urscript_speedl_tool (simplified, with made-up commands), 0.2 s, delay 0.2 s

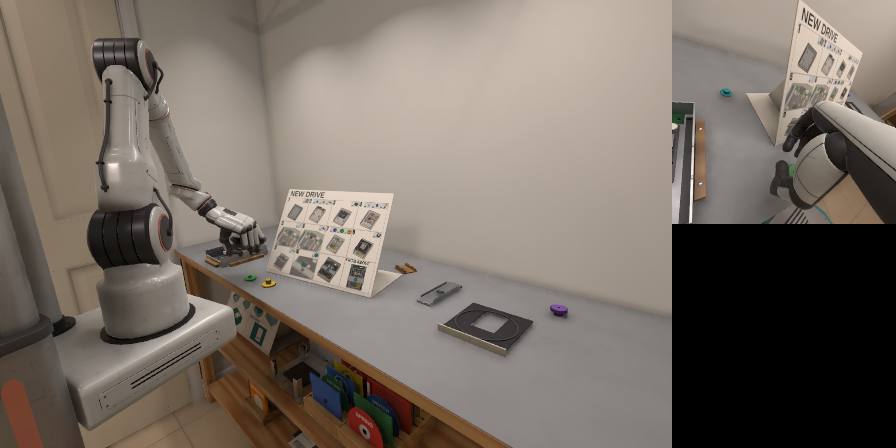R -327 356 1092, 5 99 9, 100 -5 1, 7, tips 24 46 155, 25 88 156, 9 61 105, -14 57 94, -30 56 84. Base. Camera 419, -2 23 97, 100 7 0

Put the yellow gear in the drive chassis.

speedl(in_tool([-0.001, -0.001, -0.001, 0.00, 0.00, 0.00]), a=5)
rq_move(242)
set_thumb([0.000, 0.000, 0.000])
set_index([0.000, 0.000, 0.000])
set_middle([0.000, 0.000, 0.000])
set_ring([0.000, 0.000, 0.000])
set_little([0.000, 0.000, 0.000])
set_base([-0.075, -0.237, 0.00])
